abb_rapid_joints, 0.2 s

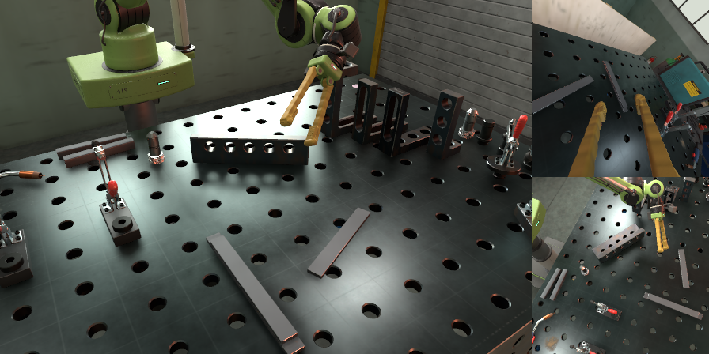R joints -21 44 130 -57 80 27, 911 99 1047, 45 -71 -54, -21 -67 71, 56. Torso joints 303. Camera 1487 -322 1419, -71 42 -56, 52 86 -1
MoveAbsJ [-20.5,43.7,129.7,-57.3,79.8,26.7], vmax, fine, tool0;
g_MoveTo 56.0;
Set_torso [302.8];

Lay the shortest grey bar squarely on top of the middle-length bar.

MoveAbsJ [-19.5,49.4,126.3,-53.8,81.9,42.9], vmax, fine, tool0;
